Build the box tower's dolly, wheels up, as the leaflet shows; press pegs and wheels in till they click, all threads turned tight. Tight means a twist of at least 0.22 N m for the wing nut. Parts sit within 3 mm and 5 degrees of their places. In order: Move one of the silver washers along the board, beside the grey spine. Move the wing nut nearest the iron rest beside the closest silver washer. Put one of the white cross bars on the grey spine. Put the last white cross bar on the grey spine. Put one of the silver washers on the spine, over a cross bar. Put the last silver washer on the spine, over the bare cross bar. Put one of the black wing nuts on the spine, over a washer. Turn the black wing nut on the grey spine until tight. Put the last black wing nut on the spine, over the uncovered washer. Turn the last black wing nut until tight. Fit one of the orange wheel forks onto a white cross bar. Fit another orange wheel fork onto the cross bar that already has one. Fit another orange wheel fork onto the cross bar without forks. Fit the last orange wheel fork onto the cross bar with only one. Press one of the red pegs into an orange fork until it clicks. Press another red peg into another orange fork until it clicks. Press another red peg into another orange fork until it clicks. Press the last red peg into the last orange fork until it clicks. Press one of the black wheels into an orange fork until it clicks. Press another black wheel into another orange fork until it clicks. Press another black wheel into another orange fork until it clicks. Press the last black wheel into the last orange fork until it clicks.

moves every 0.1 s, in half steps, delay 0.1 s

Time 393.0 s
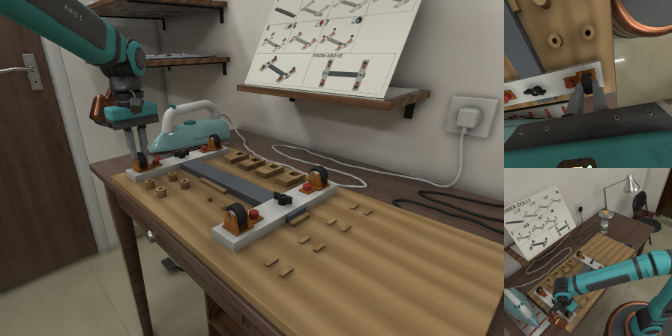C523 R427565428500600500427500431017

R500500498500500498511
hold
hold
hold
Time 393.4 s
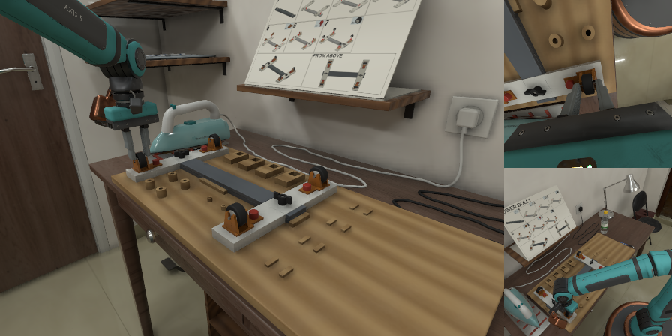C523 R427565428501600500427500431028

R498494498
R498484498
R499466494502500500532
R503440481
R506422464
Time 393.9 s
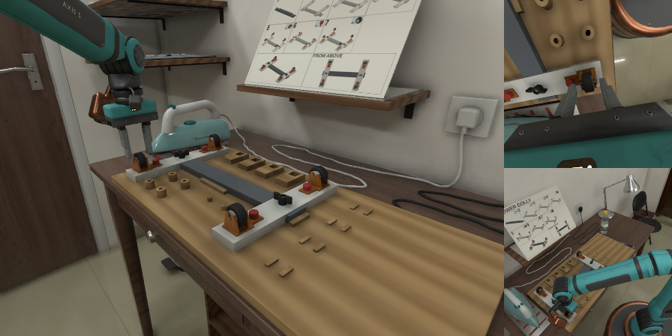C523 R427562428501600500427501431053

R510410443
R514408427498500500500
R516408418
R514416418
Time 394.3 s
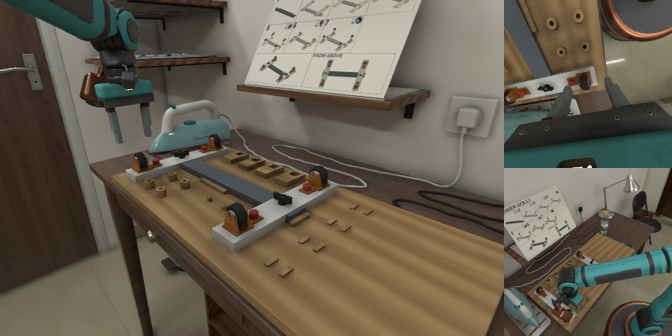C523 R429547418500600501427501431060

R511434433
R508452452
R503472473
R502486486
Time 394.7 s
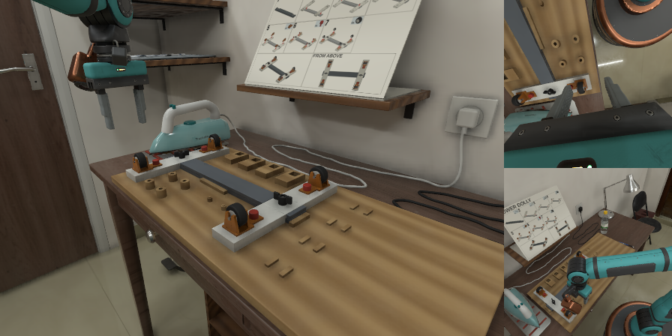C523 R431539410500600500427500431060

hold
hold
hold
hold
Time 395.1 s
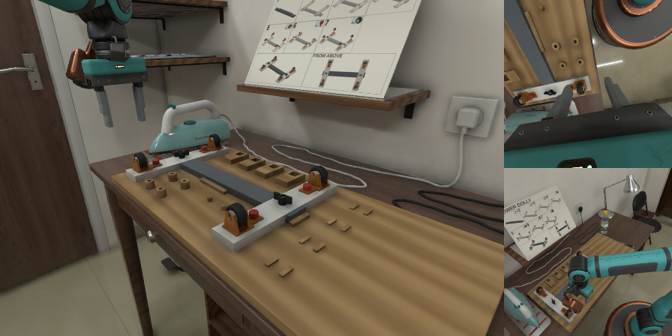C523 R431538409500600500427500431060

hold
hold
hold
hold
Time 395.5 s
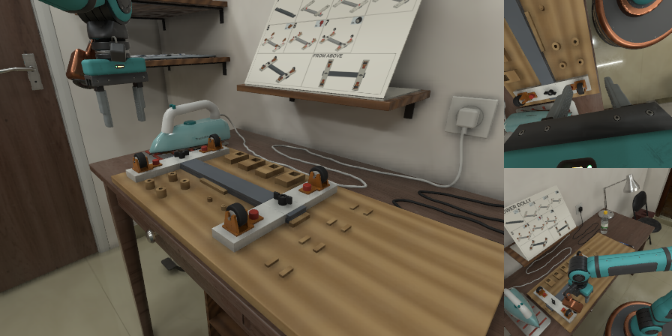C523 R431538409500600500427500431060

hold
hold
hold
hold
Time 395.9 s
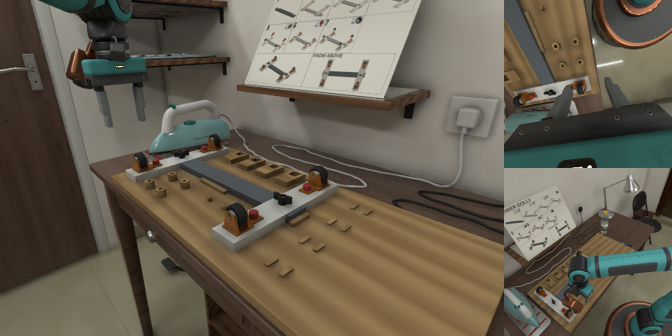C523 R431538409500600500427500431060

done
